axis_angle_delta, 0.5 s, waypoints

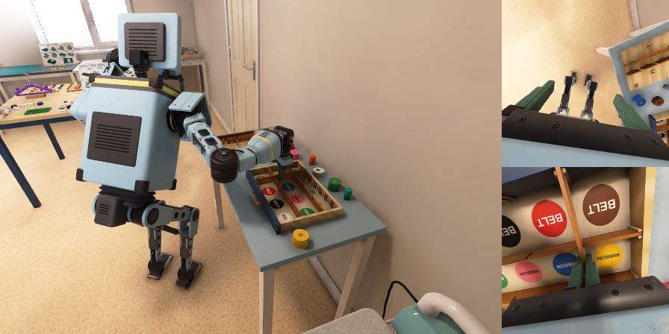R 123 -647 33, 0 -1 -100, 82 58 0, 4. L 366 16 303, 0 0 -100, 0 -100 0, 110. Base. Camera -846 -826 720, 80 27 -54, 31 -95 -2

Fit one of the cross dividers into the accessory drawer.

right position: 0.1 0.0 -1.9; rotation: 0.99 -0.11 0.11 0.2; gripper: 0.0
left position: 0.1 0.0 0.0
base: 0.0 0.0 0.0
